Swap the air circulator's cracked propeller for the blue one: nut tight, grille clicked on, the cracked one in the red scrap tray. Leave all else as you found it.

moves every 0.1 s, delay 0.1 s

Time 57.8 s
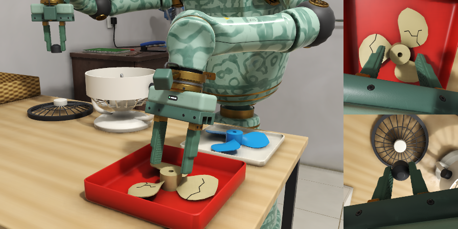C516 R415520506500600501599500510029e431490569 L501557382485597482423500564054e568501426

L518485528504522495500
L526496538504522494500
L531503544504522494500
L532504547504522494500
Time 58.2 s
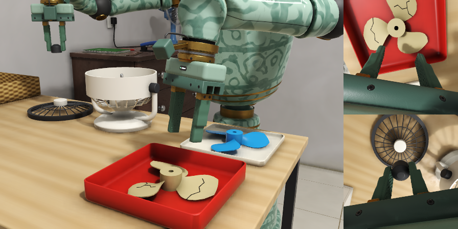C516 R415520506500600500599500510029e431490569 L509549394487599491447501585054e579498424

L533504547503521494500
L533504547503521494500
L533504547503522494500
L533504546502522493500
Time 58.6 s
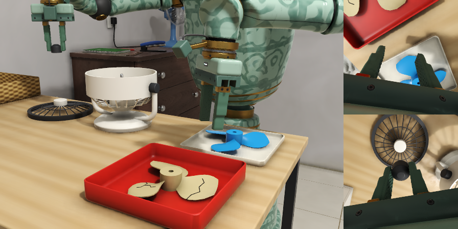C516 R415520506500600500599500510029e431490569 L523549414493600497475501597054e594495424

L530504542501518494500
L525503536501510496500
L517503524
L508502511
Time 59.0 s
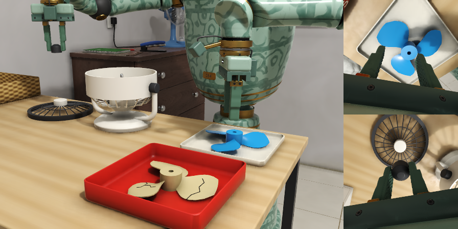C516 R415520506500600500599500510029e431490569 L535550431500600499500501600054e604492426

hold
L498502499501500500500
L498502499
hold
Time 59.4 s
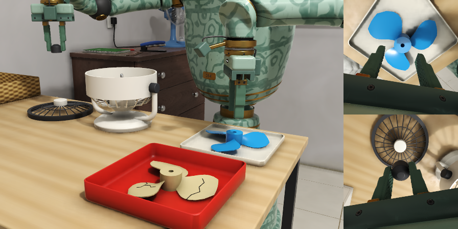C516 R415520506500600501599500510029e431490569 L537550434500600500500500600054e606491426

L499509500
L499523501
L499531502
L499529501
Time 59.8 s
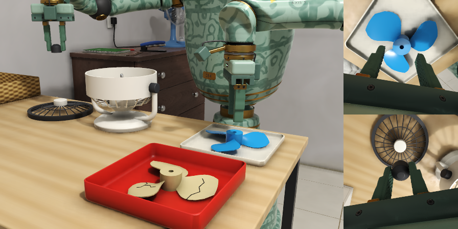C516 R416520506500600500599500510029e431490569 L538554435500600500500500600054e606493427

L499522500
L499513499
L498506498
hold
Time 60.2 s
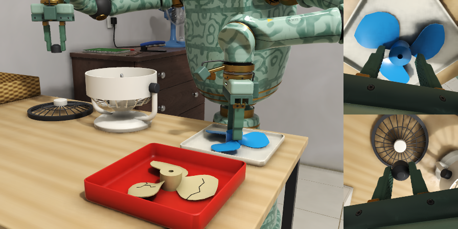C516 R416520506500600500599500510029e431490569 L538563436500600500500500600054e605497427

hold
L499501499500500500474
hold
hold
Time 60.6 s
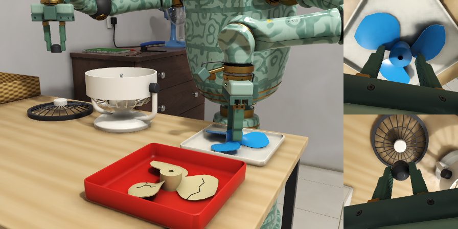C516 R415520506500600500599500510029e431490569 L537563436500600500500500600046e605497427

hold
hold
L499502499500500500491
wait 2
L498487499
L496472500
L489464504
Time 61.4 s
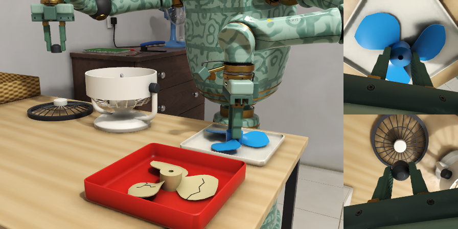C516 R415520506500600501599500510029e431490569 L537561436500600500500500600034e605496427

L482464509
L475463513
L472463515
L470462515
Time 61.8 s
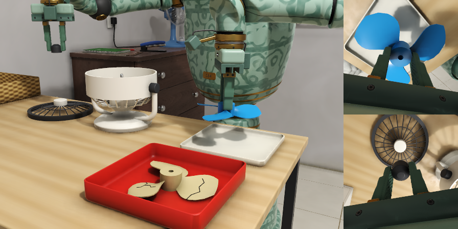C516 R415520506500600501599500510029e431490569 L531545439500600500500500600034e599493425

L470462515
L469465516501500500500
L467470518
L463480520
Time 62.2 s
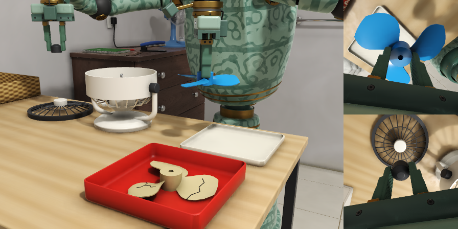C516 R415520506500600501599500510029e431490569 L519528446500600500500500600034e583488421

L459490522
L456497524
L454500525
L453502525
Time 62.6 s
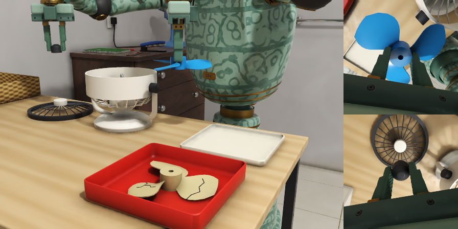C516 R415520506500600501599500510029e431490569 L503522456501600500500500600034e563484423

L453502525e457496516
L452502525
L453503525
L456503524
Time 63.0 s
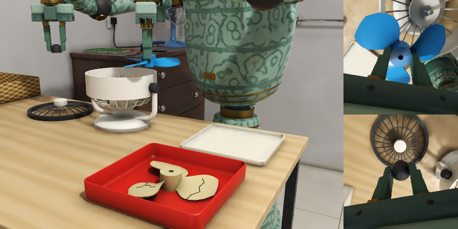C516 R415520506500600501599500510029e431490569 L484523466501600500500500600034e543484430

L461505521
L474510512
L486515505e496506505
L494512500
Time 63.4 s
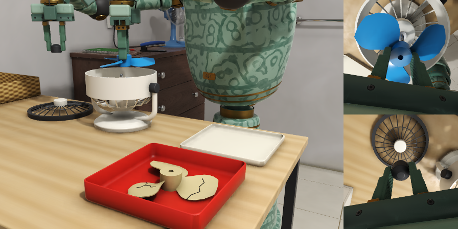C516 R415520506500600500599500510029e431490569 L470524475501600500500500600034e529484440

hold
hold
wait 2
L497502499
L496503499
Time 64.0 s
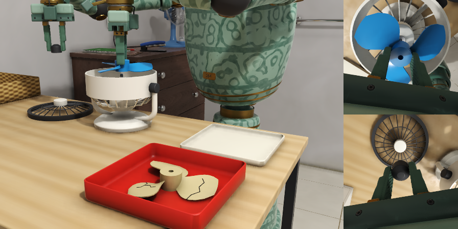C516 R415520506500600500599500510029e431490569 L469527475500600500500500600034e529487441

L496505499
L497506499
L497507499
L497507499
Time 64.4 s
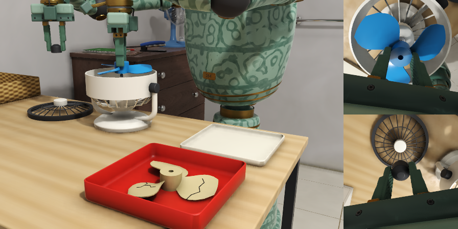C516 R415520506500600500599500510029e431490569 L468528475500600500500500600034e529488441

L497507499
L498507499
L498507499
L497507499
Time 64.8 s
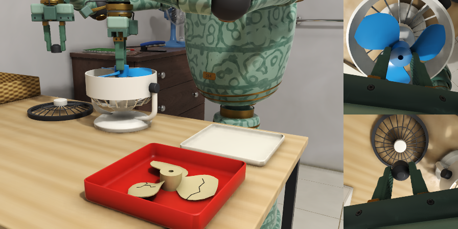C516 R415520506500600500599500510029e431490569 L468531475500600500500500600034e529490441

L497507499
L498507499
L498507499
L498507499
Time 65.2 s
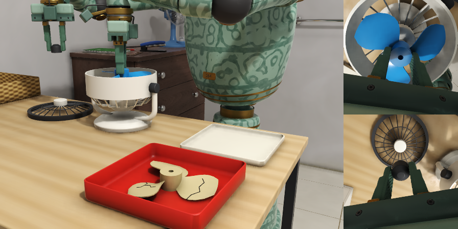C516 R415520506500600500599500510029e431490569 L468533475500600500500500600034e529492442

L498507499
L498507499
L498507499
L498508499
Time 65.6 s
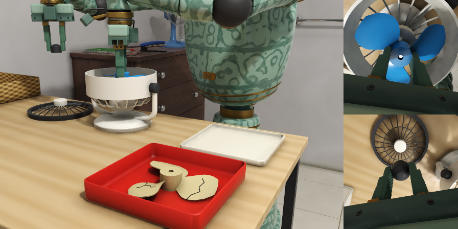C516 R415520506500600500599500510029e431490569 L468535475500600500500500600034e530493442

L498508499
L498507499
L498507499
L498507499
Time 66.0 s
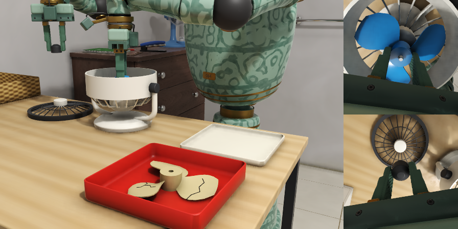C516 R415520506500600500599500510029e431490569 L468538475500600500500500600034e530495442

L498505499
hold
R498502498 L498502499
hold
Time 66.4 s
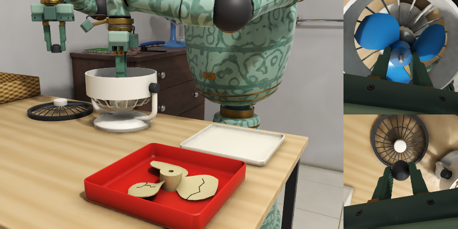C516 R415520506500600500599500510029e431490569 L468539475500600500500500600034e530496442

R497502497
hold
R497501497
hold
L497502499500500500520
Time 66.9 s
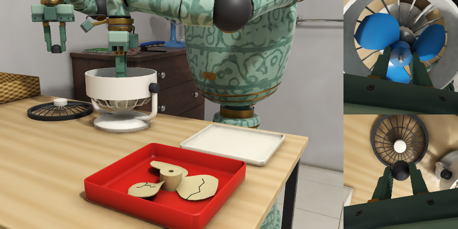C516 R416521506500600500599500510029e431490569 L468539475500600500500500600034e530496442

hold
hold
hold
L498494499
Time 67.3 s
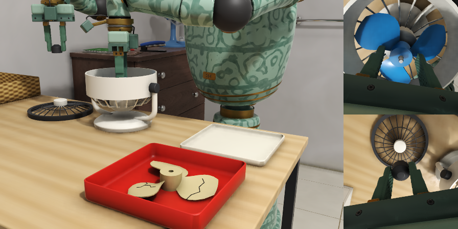C516 R416520506500600500599500510029e431490569 L468539475500600500500500600054e530496442

L498478499
L501467497500501501500
L508469494500503504500
L517480488501506509500
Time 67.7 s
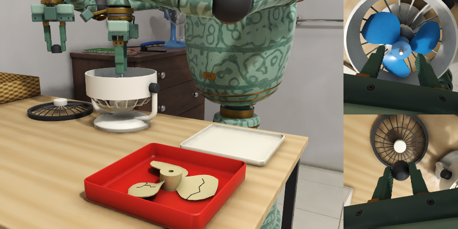C516 R416520506500600500599500510029e431490569 L469531475499600500501500600054e530490441

L527490481501509514500e549509468
R505501492500498500500 L534497477502511518500
R519502484500493500500 L537499476503511519500
R531502477500490500500 L537500478504512519500
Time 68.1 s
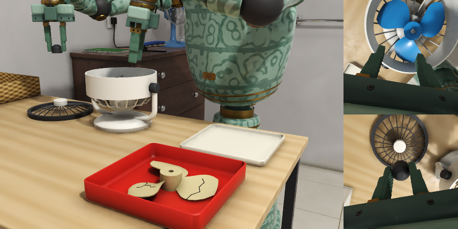C516 R417521505500600500599500511029e431490569 L480524468480598502512500599054e547494430

R537503474500488500500 L534502480505512518500
R537503474500488500500 L526507484505512518500
R536503475500488499500 L516516488505511518500
R536502475500489499500 L507523493506511518500e559524516
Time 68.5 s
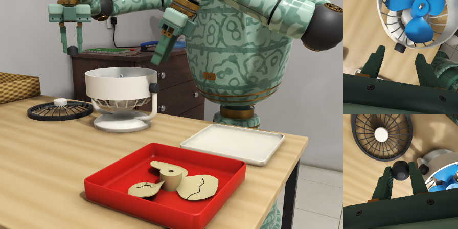C516 R432521496500600501596500528029e434490562 L494525461456589514529499596054e578505426

R536502474499489500500 L500528497507512517500e550525521
R536503474499488500500 L495529499506510515500
R536503474499488499500 L490525502503506509500
R536503475500489499500 L490518503501502504500
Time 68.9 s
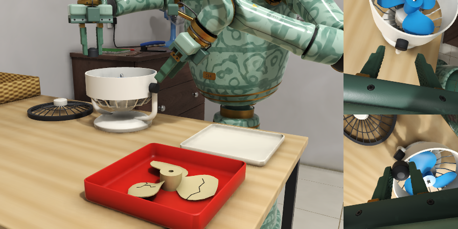C516 R448522487500600501590500543029e439491552 L496535460439573531545499590054e595517435

R534503476500489500500 L493510501
R531505478499488500500e513500482
R523510482499488500500
R513516488499489499500
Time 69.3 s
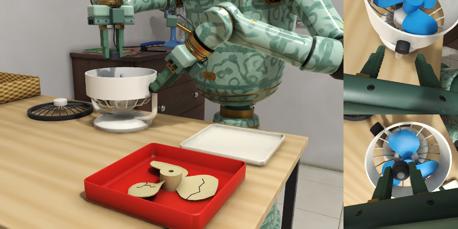C516 R463523478500600501581500558029e446492542 L494539461437571533546500589054e595521437

R505520493499489499500 L498501499
R500519496500491500500
R498511497
hold
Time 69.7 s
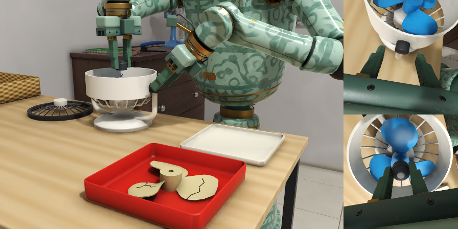C516 R467530476501600501571499570029e451499540 L494539461437571532546500589054e595521437

R498501497499500500500
hold
hold
R498502496
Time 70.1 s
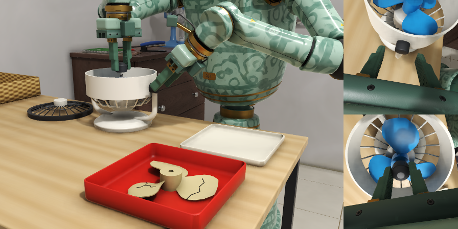C516 R467530476500600500571500571029e451500541 L494539461437571532546500589054e595521437

R499503494
R499504493
R499506495
R498507496499500500500
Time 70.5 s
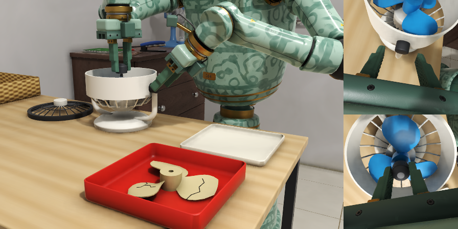C516 R467531475500600501571499571029e452500540 L494539461437571532546500589054e595521437

R498507497
R498508497
R498508496
R498506496
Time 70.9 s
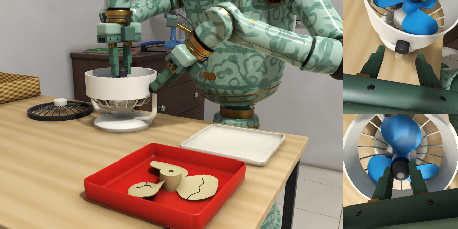C516 R467533475500600500571500571029e453502540 L494539461437571532546500589054e595521437

R498502497 L499502499
hold
hold
L498501499
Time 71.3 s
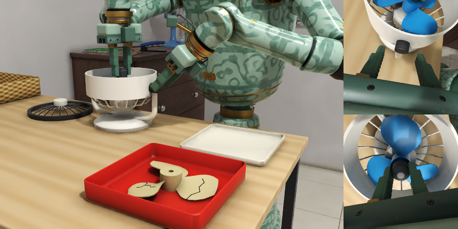C516 R467534475500600500570500571029e452503541 L494539461437571532546500589054e595521437

hold
hold
R498502496500525500500 L494506501
R498503496500550500500 L491510503
R498503496500560500500 L490512503
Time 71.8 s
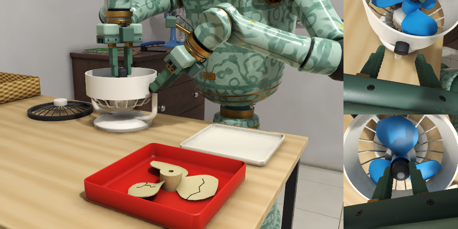C516 R467534475500600500585500552029e452502541 L493540462437571532546500589054e594521437

R498503496500561500500 L491511502
R498503497500562500500
R498503497500562500500e489480504
R498503497500562500500 L498502498
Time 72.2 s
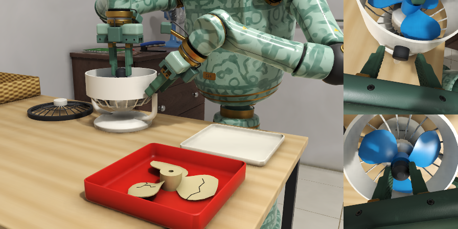C516 R468534475500600500594500467029e448494542 L490543463437571533546500589054e591524439

R498503497500562500500 L498502498500500500461
R498503497501562500500
R498503497501562500500
R498503497500562500500
